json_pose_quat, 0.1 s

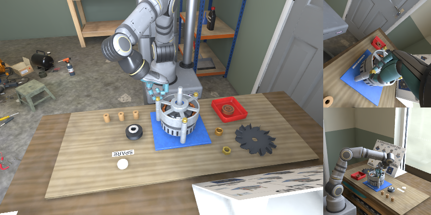R 418 -72 129, 0 0 -100, 2 100 0, 4, tips 12 27 104, 13 49 106, 5 37 62. Base. Camera 913 -127 527, -74 10 -67, 14 99 -1
{"arm": {"position": [0.418, -0.072, 0.129], "rotation": [0.002, -0.012, -1.000, 0.001], "gripper": 0.004, "thumb": [0.012, 0.027, 0.104], "index": [0.013, 0.049, 0.106], "middle": [0.005, 0.037, 0.062]}, "base": [0.000, 0.000, 0.000]}

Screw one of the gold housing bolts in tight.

{"arm": {"position": [0.419, -0.072, 0.129], "rotation": [0.002, -0.250, -0.968, 0.001], "gripper": 0.000, "thumb": [0.014, 0.041, 0.100], "index": [0.015, 0.037, 0.101], "middle": [0.005, 0.037, 0.060]}}
